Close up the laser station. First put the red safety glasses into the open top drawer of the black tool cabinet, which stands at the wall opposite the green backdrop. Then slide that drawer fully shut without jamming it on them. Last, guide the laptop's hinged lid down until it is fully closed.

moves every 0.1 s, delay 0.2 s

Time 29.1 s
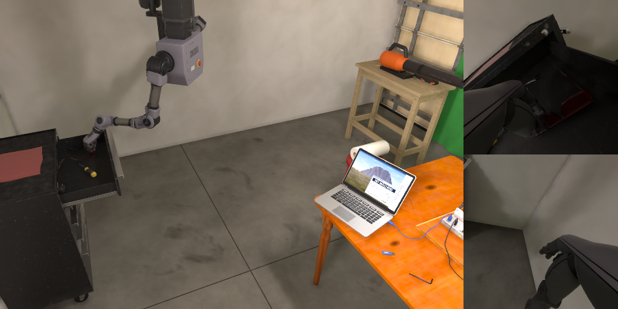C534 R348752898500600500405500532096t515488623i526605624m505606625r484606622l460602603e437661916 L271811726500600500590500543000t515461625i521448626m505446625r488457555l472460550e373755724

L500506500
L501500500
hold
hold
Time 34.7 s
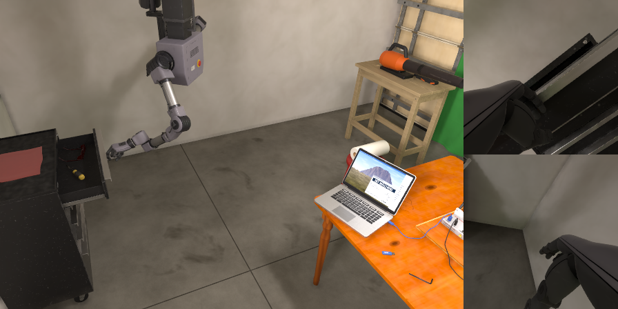C534 R348752898500600500405500532096t515488623i526605624m505606625r484606622l460602603e437661916 L314803688453586480579550534029t515476625i523430626m505434625r489460566l473462559e424739680

L451499480m500490501
L450498480m500490501
L451498480
L455498482
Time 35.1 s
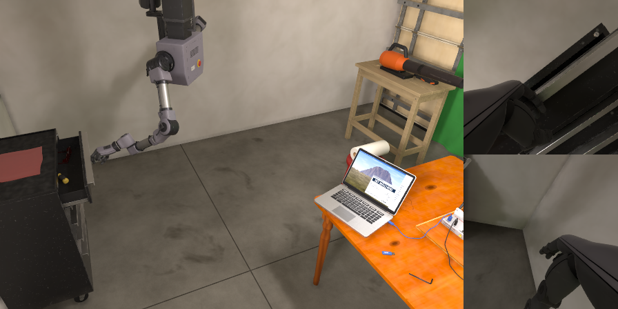C534 R348752898500600500405500532096t515488623i526605624m505606625r484606622l460602603e437661916 L294804680454587481580550534030t515476625i523430626m505432625r489460566l473462559e407743678

L460498484
L468499487
L475499490
L481499492
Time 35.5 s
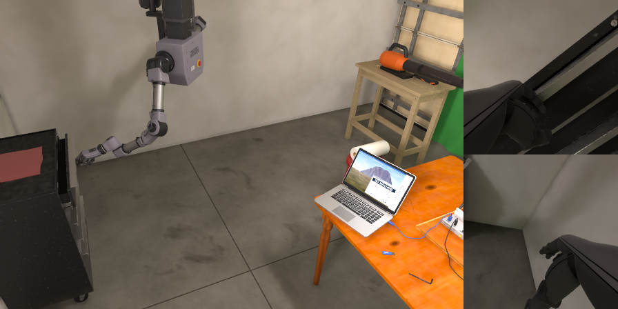C534 R348752898500600500405500532096t515488623i526605624m505606625r484606622l460602603e437661916 L275803672454586481580550534032t515476625i523430626m505429625r489460566l473462559e391745679

L486499494m500495501
L490499496m500496501
L493499497
L497501499m500503500
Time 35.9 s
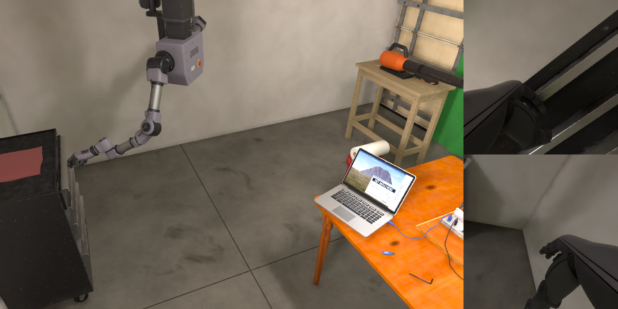C534 R348752898500600500405500532096t515488623i526605624m505606625r484606622l460602603e437661916 L267803669454586481580550534033t515476625i523430626m505427626r489460566l473462559e383745681

Lm500505499
Lm500505499
Lm500503499
L502499500t500498500i500503500m500502500
